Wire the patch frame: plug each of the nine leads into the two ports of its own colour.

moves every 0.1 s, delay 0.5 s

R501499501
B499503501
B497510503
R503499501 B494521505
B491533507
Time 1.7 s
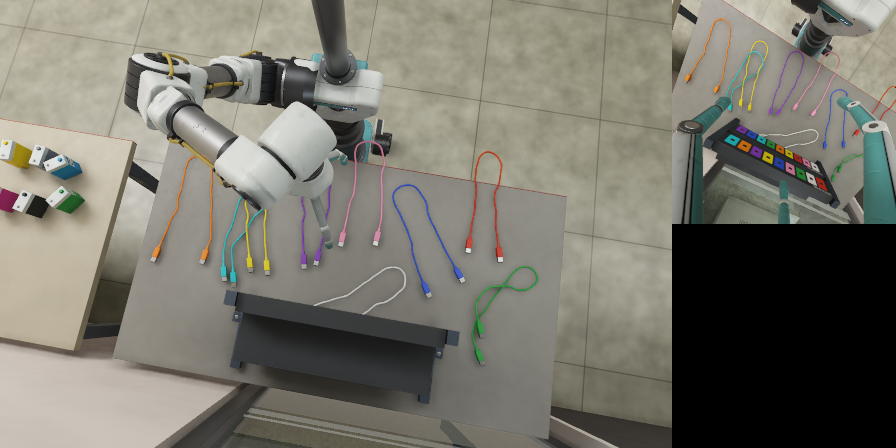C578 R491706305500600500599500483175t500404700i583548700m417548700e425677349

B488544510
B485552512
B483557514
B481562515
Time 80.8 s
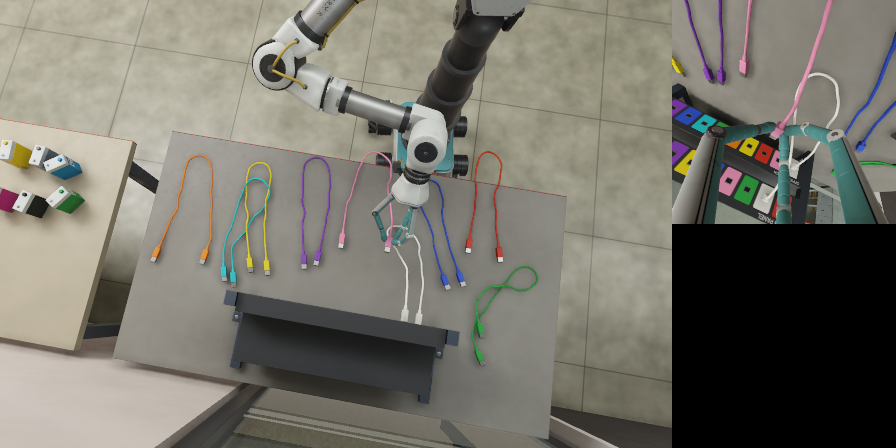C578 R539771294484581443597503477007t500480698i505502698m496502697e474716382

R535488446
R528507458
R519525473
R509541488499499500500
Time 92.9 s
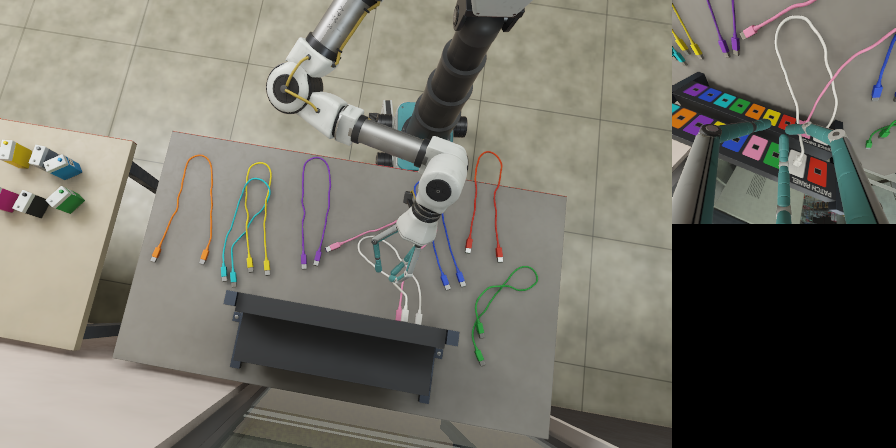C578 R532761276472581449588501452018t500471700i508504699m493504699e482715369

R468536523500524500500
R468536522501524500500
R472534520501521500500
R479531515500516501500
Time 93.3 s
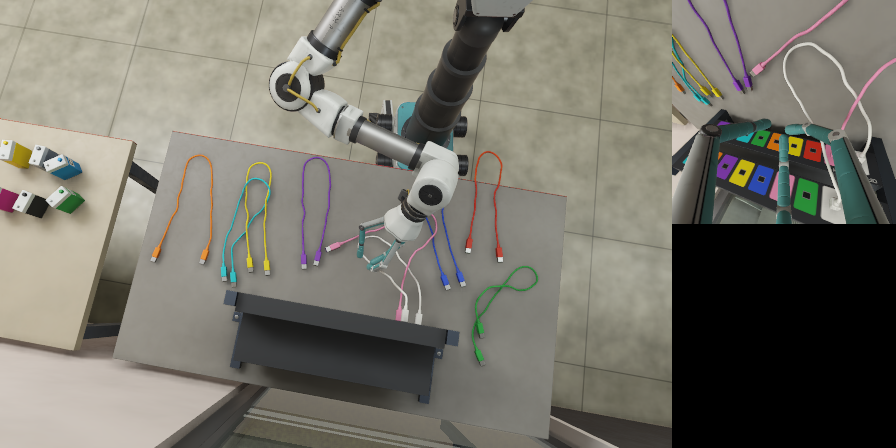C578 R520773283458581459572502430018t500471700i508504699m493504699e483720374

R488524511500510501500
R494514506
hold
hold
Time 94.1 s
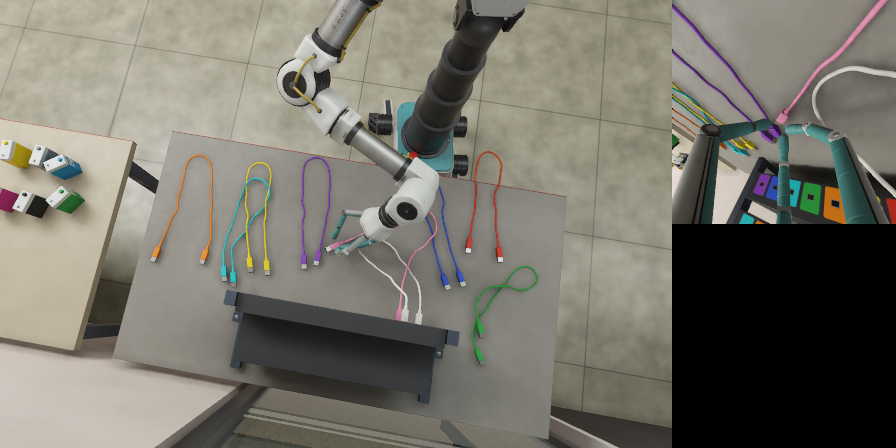C578 R504793295446581479540503409018t500471700i508504699m493504699e485727380

R501519500
R501518501
R501512502e501501500
Re499499499
hold
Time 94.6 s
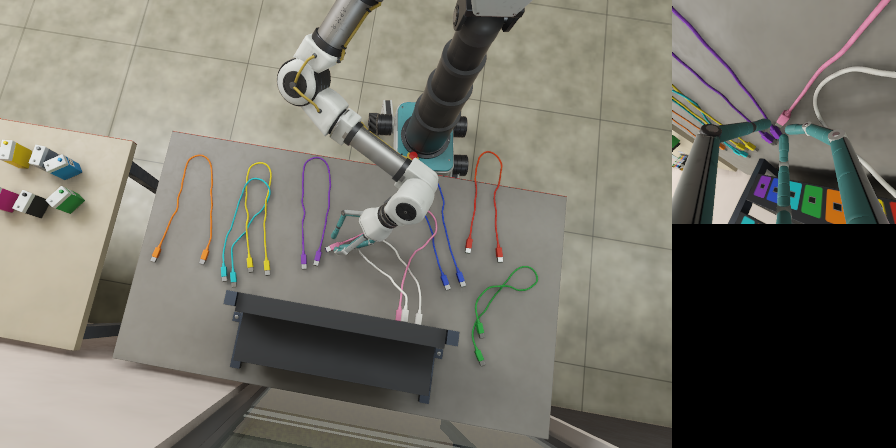C578 R504794295446581479540503408018t500471700i508504699m493504699e486727380

Ri501500502
Ri502501502
R501499501i504501503
Ri506502502
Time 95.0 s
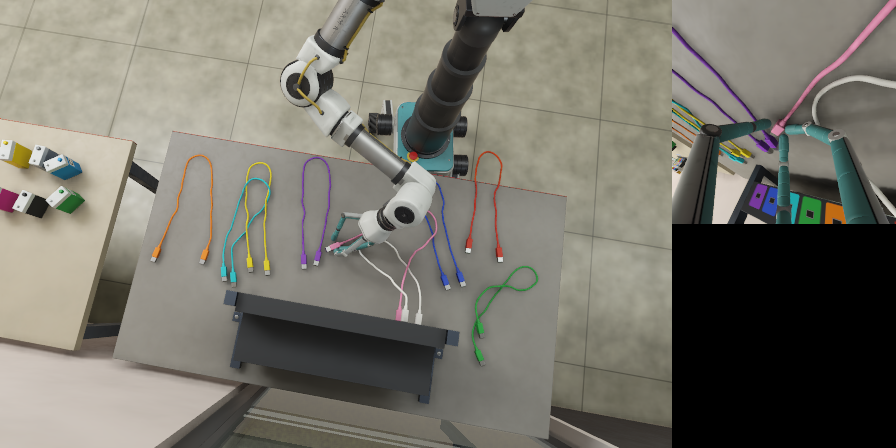C578 R504800295445581479540503408018t500471700i507504699m493504699e487728380

R500500500499501501500i508502502
R499500500499502501500i509502501
Ri510503501
Ri510504501
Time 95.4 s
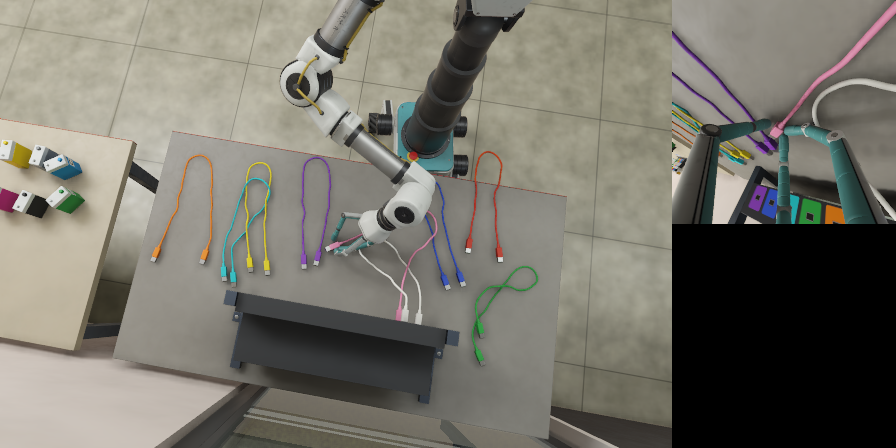C578 R504800295446581479540503408017t500471700i506504700m493504699e487728380

Ri509504502
Ri508504504
Ri505503504
Ri502503504
Rt500511500i503503502m507496497
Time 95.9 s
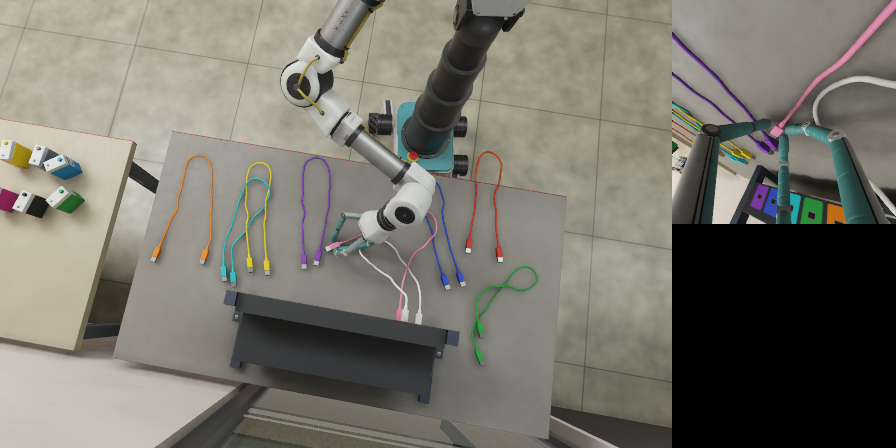C578 R504800295445580479539502408018t500471700i508504699m493504699e487728380

Rt500516497i503502500
Rt500519495i491495495
Rt500519494i488492494m506495497
Rt500519494i485489493m509491495
Rt500519493i486487492m512486493
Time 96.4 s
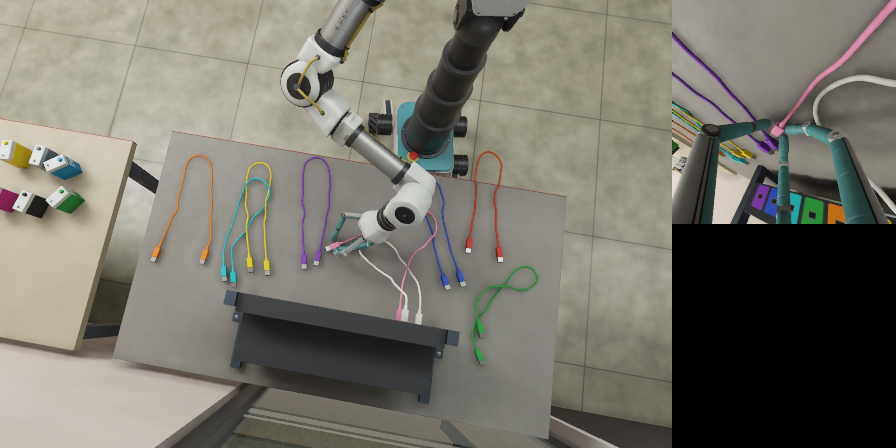C578 R504800295445581479539502408017t500472700i507504700m493504699e487728380

Ri488485492m512484492
Ri489483492m511482492
Ri490481492m510481492
hold
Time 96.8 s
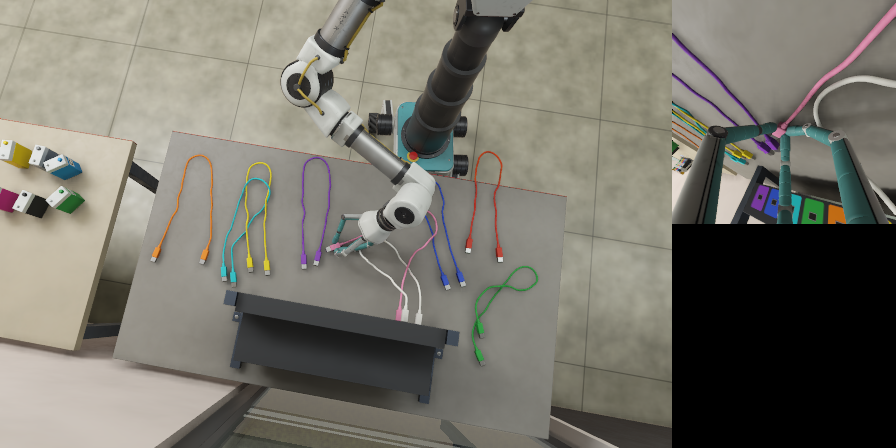C578 R503800295445580479539502408009t500483698i505506699m496505698e487728380

hold
R501490501
R502480500500499500500
R504469496500494500500
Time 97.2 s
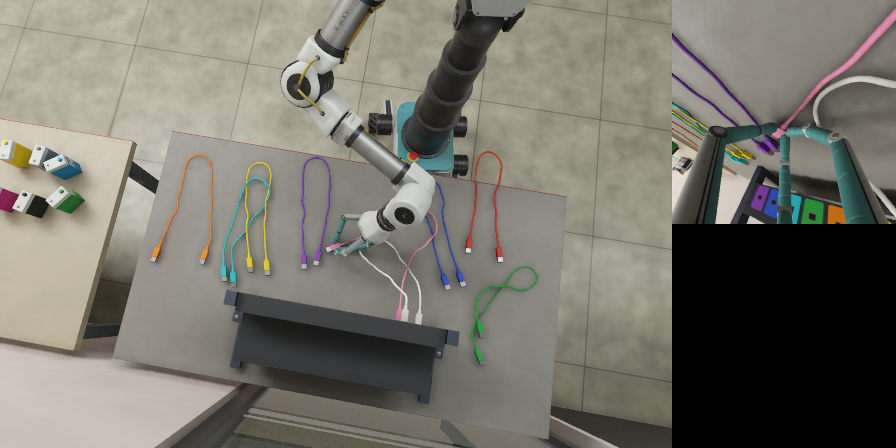C578 R503800295445580479539502408007t500482698i505504698m496504697e487728380

R508463491500488500500
R511463486500483500500
R512465484500480501500
R513469483500478500500
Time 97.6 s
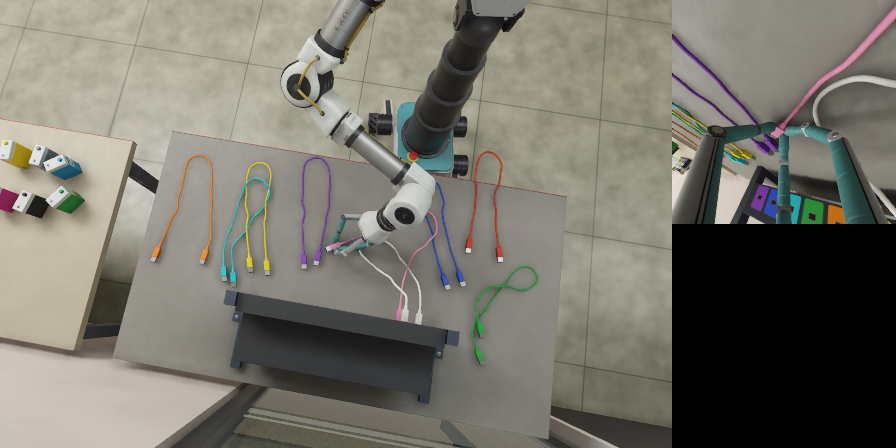C578 R504799295445581479539502408007t500481698i505502698m496502697e487728380

R513469483500478500500
R514470483500477500500
R513470483500478500500e483478497
R513470483500477500500
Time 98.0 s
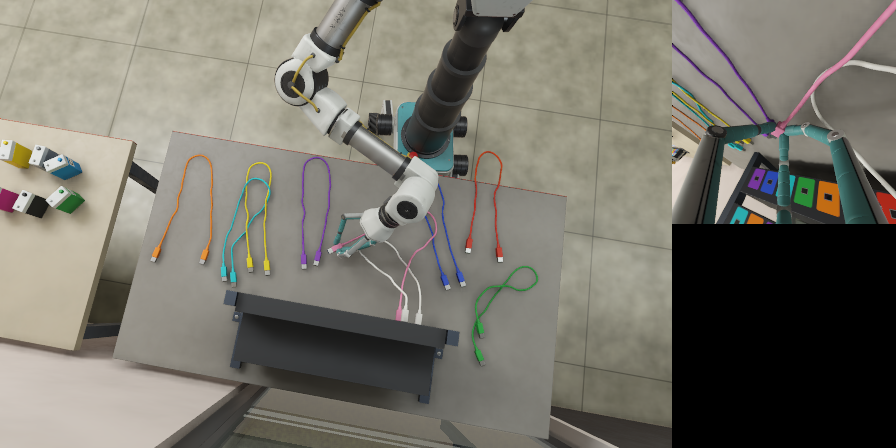C578 R506788291448581472550502414007t500481698i505502698m496502697e483724379

R512470482500477500500
R512470482500477500500
R512470482500478500500
R513471482501478500500
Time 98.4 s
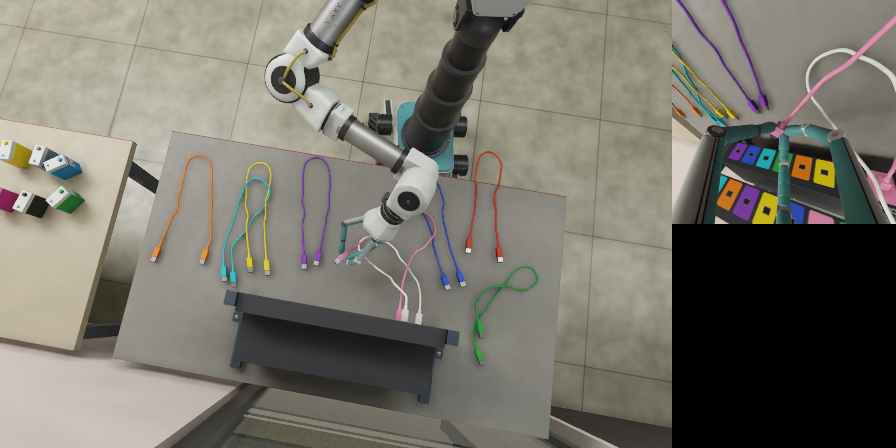C578 R511779284456581460570502429007t500481698i505502698m496502697e478718378

R512471481500478500500
R512474480500478500500
R511476479500479500500
R509483477500483500500
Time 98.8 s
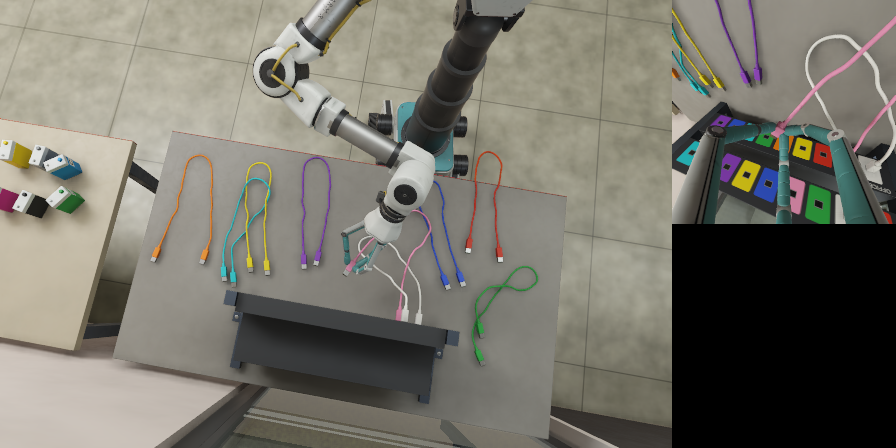C578 R515770278468581450586503449007t500480698i505502698m496502697e473711377

R506489477500488499500
R503495483
hold
R501498498500499500500
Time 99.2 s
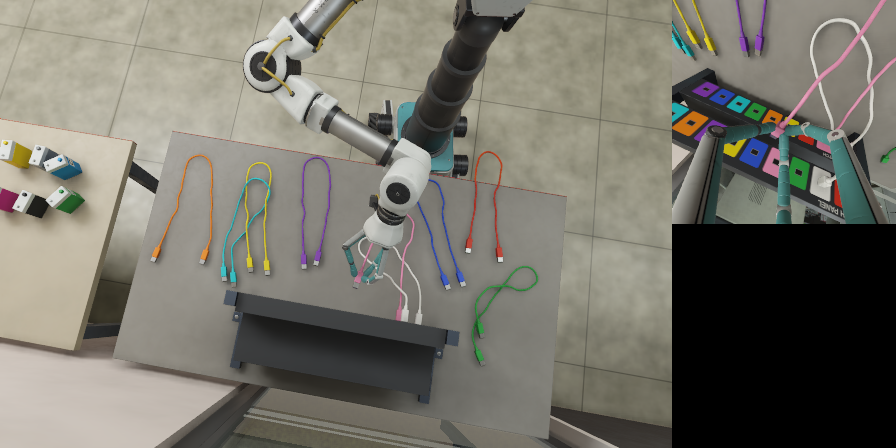C578 R519761271481581444596503471007t500480698i505502698m496502697e470705376

hold
hold
hold
R501498495500501500500
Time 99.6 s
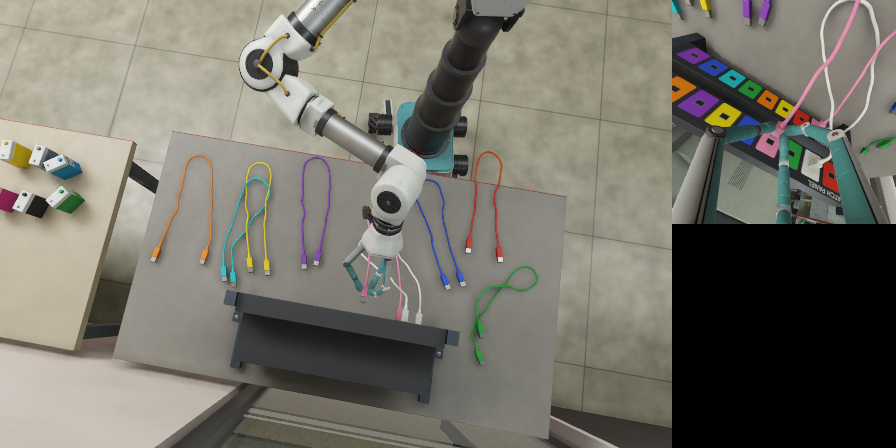C578 R521758264489581443599503484007t500480698i505502698m496502697e470703374

R501498490501502499500
R501497487
R500498488
R499498490500501500500
R499498492
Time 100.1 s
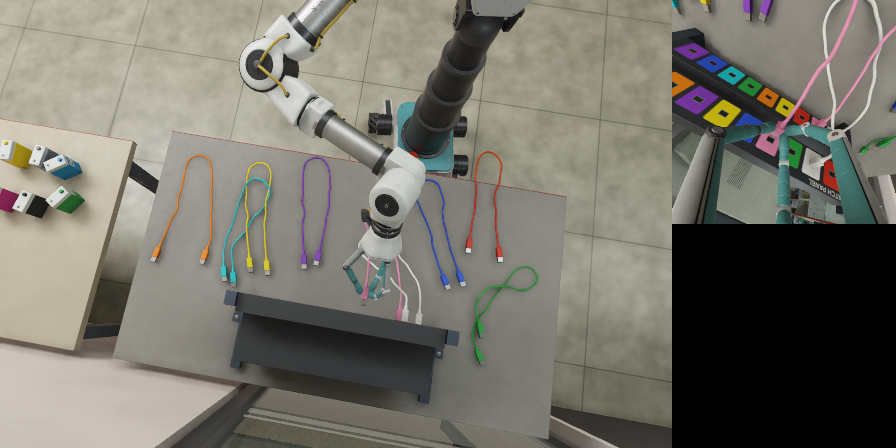C578 R521758263489581443599503485007t500480698i505502698m496502697e470703373

R500498492
R500498491
R500498493
hold
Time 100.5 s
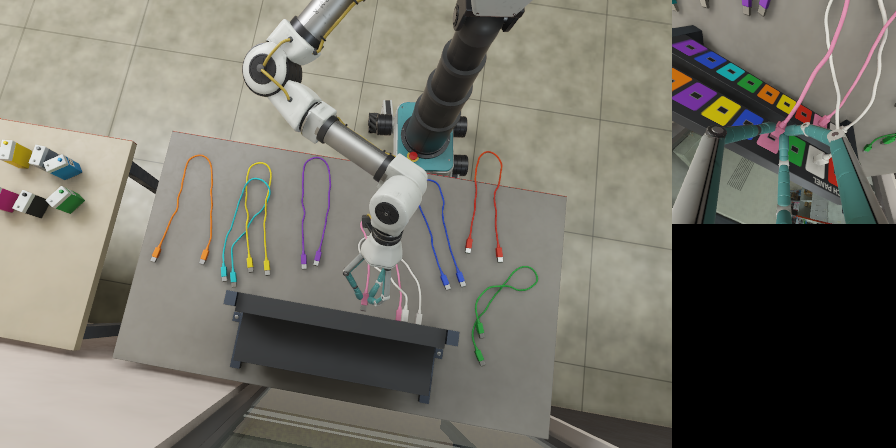C578 R521758259489582444599502483007t500480698i505502698m496502697e472703370

hold
hold
hold
Rt500491500i505503500m492505502
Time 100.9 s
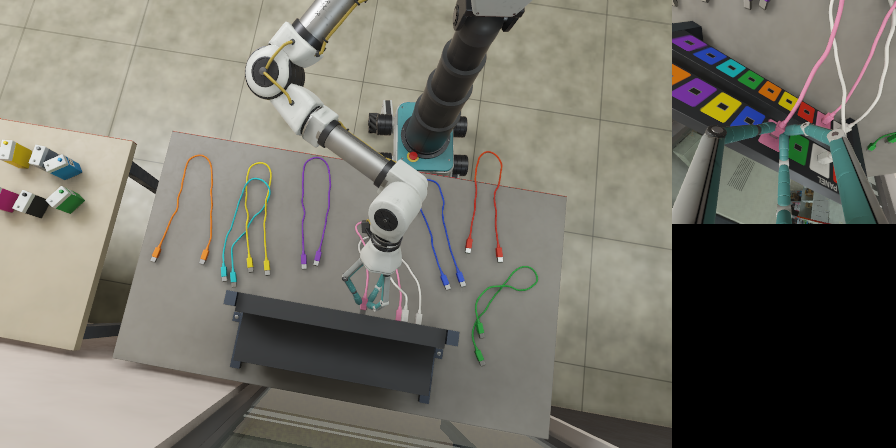C578 R521758257489582444598502482007t500480698i506502698m497502696e474703369

Rt500489500i509505500m487507503
Rt500489500m486508504
Rt500493500i504503500m494504502
Rt500499501i498499501m501500501
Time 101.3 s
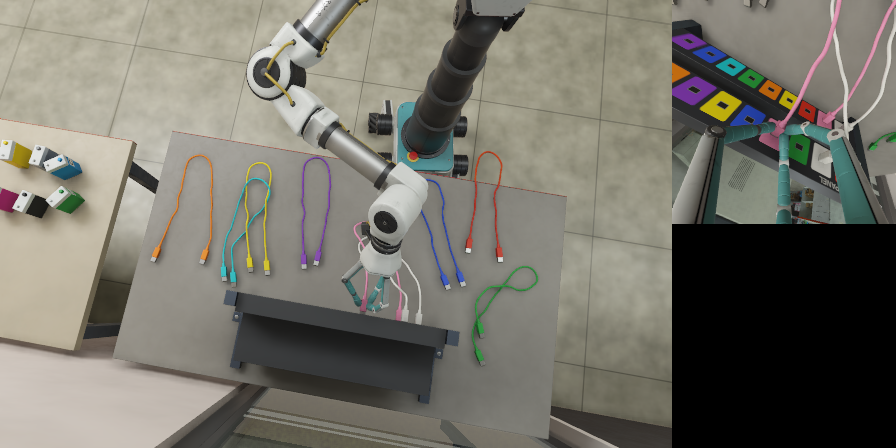C578 R521758256489582444598502482007t500480698i506502698m497502696e474703369

Rt500502501i496498501m504498501
Rt500503500i496498500m507495499
Rt500501500i497499500m503498499
Ri499500501
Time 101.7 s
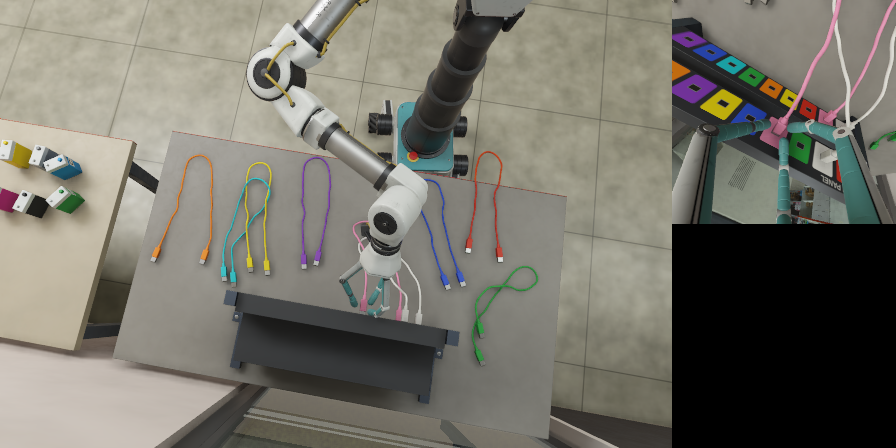C578 R521758255489582444598502482029t500468698i514506698m488507699e474703369

Ri499501501m498501501
hold
hold
R501500506
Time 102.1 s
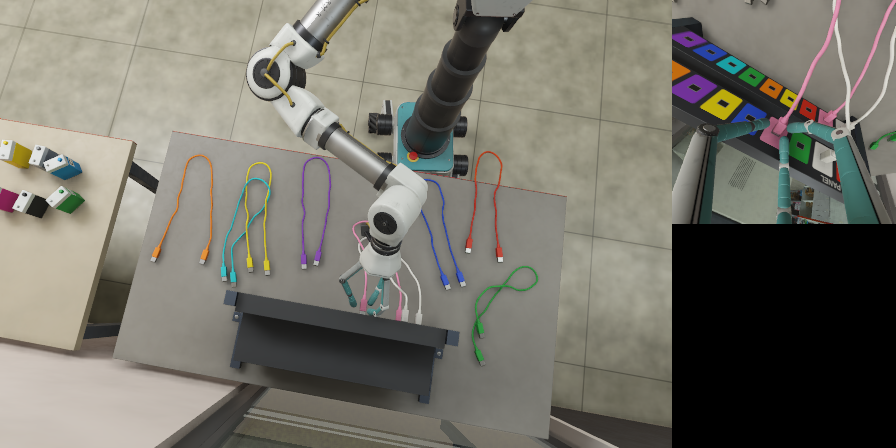C578 R521758255489582444598502482021t500470699i511505698m492504699e474703369

R501502512499500500500
R501503516
R501503517
R501502513499499500500
hold
Rm501499499
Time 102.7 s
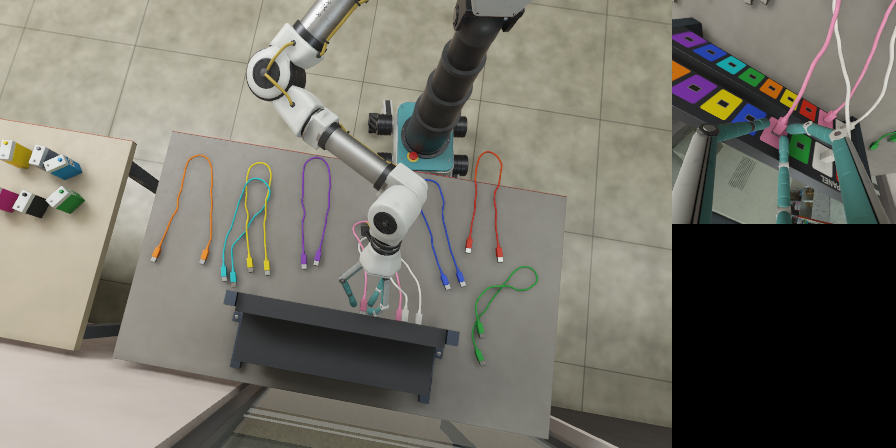C578 R521758256489582444598502482022t500469699i509505699m491505700e473703370

Rm502499498
Rm503498498
Rm504498498
Rt500507502i491495497m499500500
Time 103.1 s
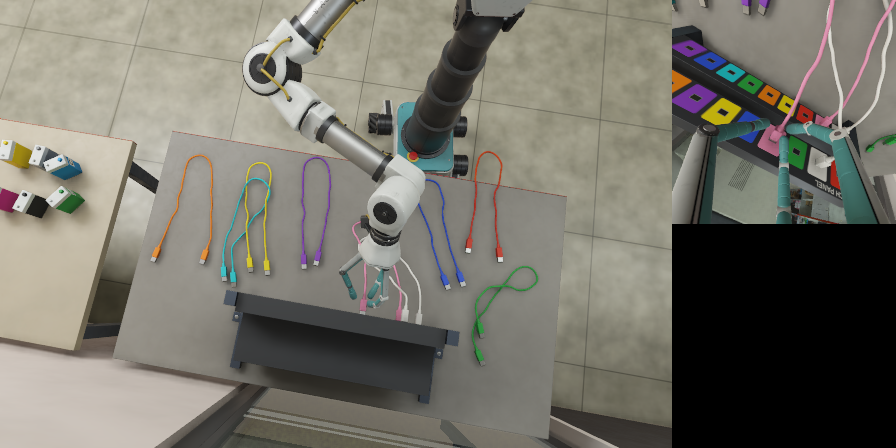C578 R521759260489581443599501483023t500469699i509505699m490506700e471704373

Rt500508502m514492495
Rt500510501m515491494
Rt500513499m516491493
Rt500513498m511494496
Rt500514497m506497498
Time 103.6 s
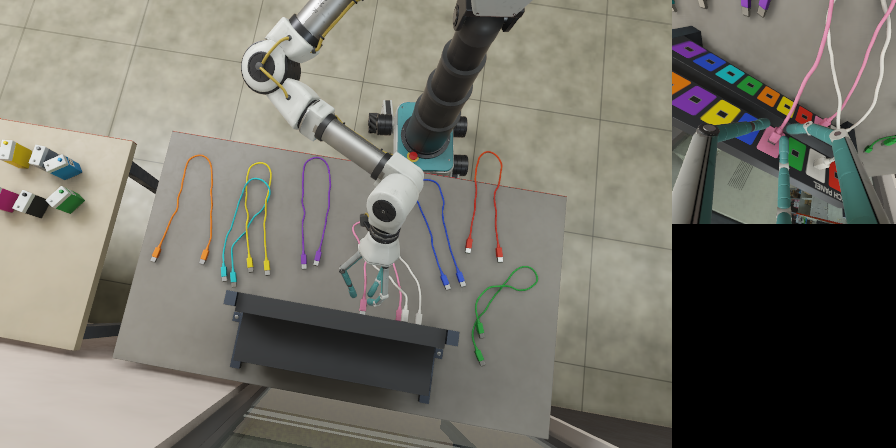C578 R521759261489581442599501483020t500471700i507504699m490506699e471704373

Rt500516496m504496498
Rm507493496
Rt500513496m511487494
Rm511483492
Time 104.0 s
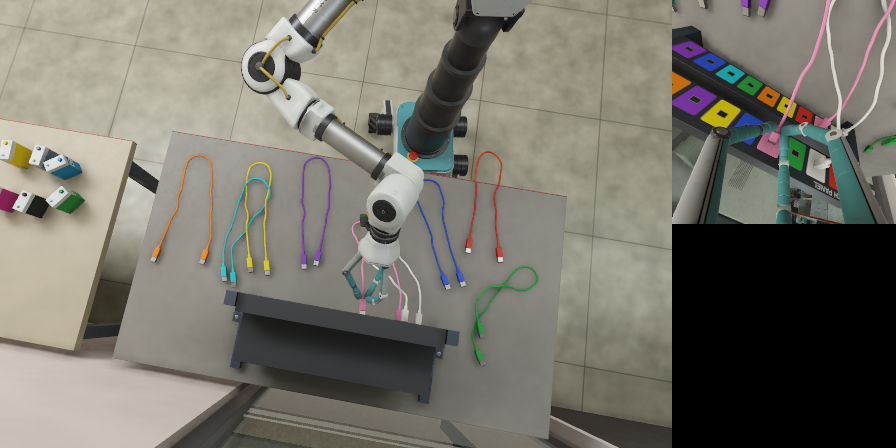C578 R520759261489581442599501483005t500483701i505500697m496504698e471704373

Rm510481492
Rm509480492
Rm509480492
hold
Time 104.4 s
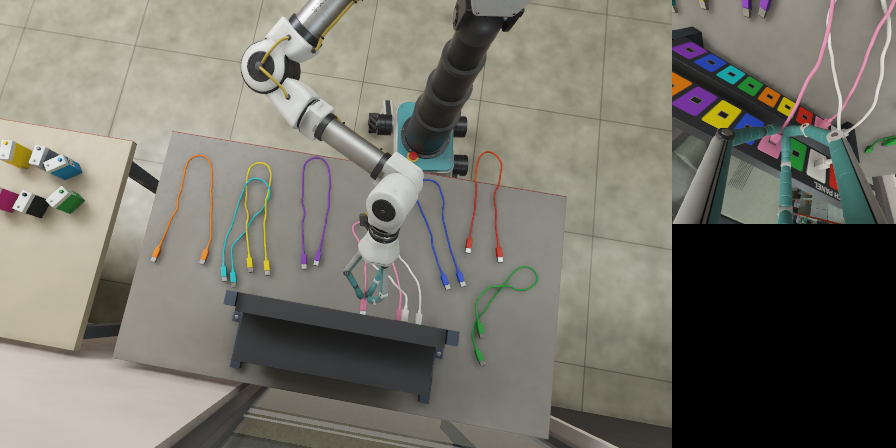C578 R520759261489581442599501483004t500488700i504502698m496506698e471704373

R501499500
R501499498
R501498495
R500498492
R499498489
R498497485m506492497
R498497482m509488496
R498497482m509485495
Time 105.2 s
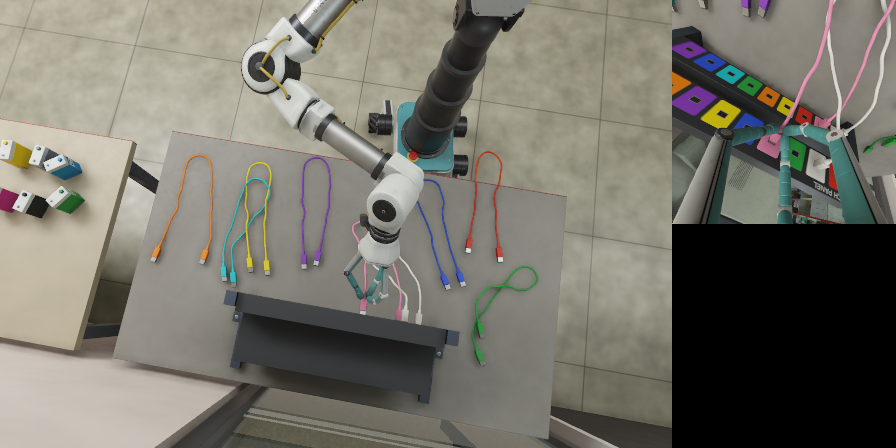C578 R521759261489581443599501483004t500487700i505501698m496505698e471704373

Rm508482494
R500498487m509480493
R501499492m509480492
R501500495
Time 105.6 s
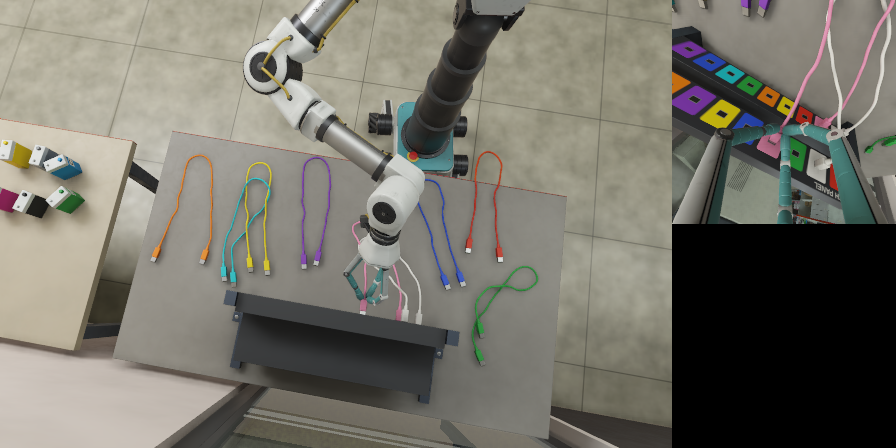C578 R520759260489582443598502483004t500487700i505502698m497506697e472704371

R502501498
hold
hold
R502500497m503495498
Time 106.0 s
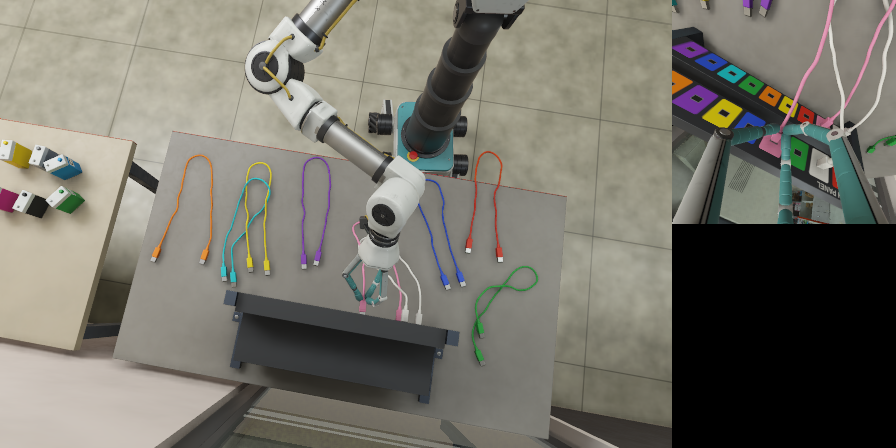C578 R520759260488582444598502482004t500486700i506501698m498505697e473704371

Rm505492496
Rm508488494
Rm510483492
Rm509481492
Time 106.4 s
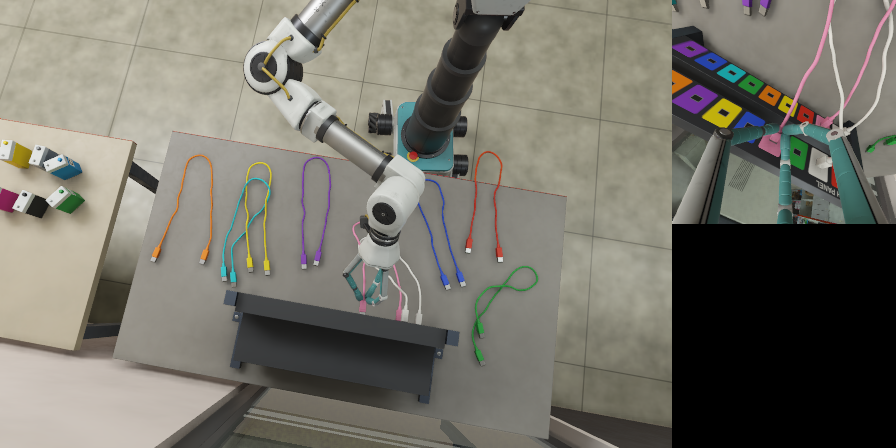C578 R520759260489581443598502483004t500486700i506501698m497504697e472704372

R504499499m509480492
R504498497
R503498493
R502498489
R500498483
R500497481
